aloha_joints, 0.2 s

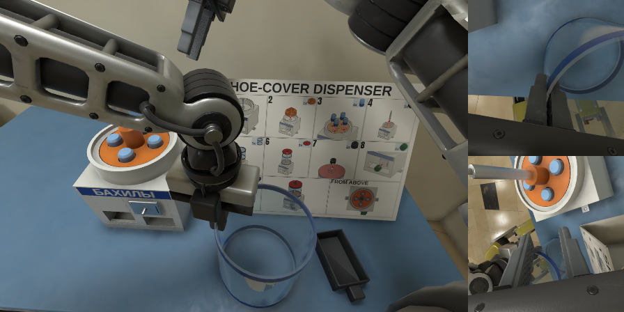R joints 105 20 -84 46 -50 107 -15, 514 -92 332, -31 50 -81, 72 -44 -54, 30. L joints 119 -2 -111 108 -66 62 64, 294 -65 137, 0 0 -100, -55 -83 0, 2. Torso joints 301. Base. Head -20 44. Camera 117 -28 458, 67 -25 -70, -34 -94 0
[2.078, -0.035, -1.942, 1.879, -1.145, 1.089, 1.122, 0.02, 1.834, 0.346, -1.461, 0.804, -0.867, 1.867, -0.260, 0.27, 0.301, 0.000, 0.000, 0.000, -0.350, 0.769]

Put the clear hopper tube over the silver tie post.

[2.078, -0.035, -1.942, 1.879, -1.145, 1.088, 1.122, 0.00, 1.834, 0.346, -1.461, 0.804, -0.867, 1.867, -0.260, 0.27, 0.301, 0.000, 0.000, 0.000, -0.350, 0.769]
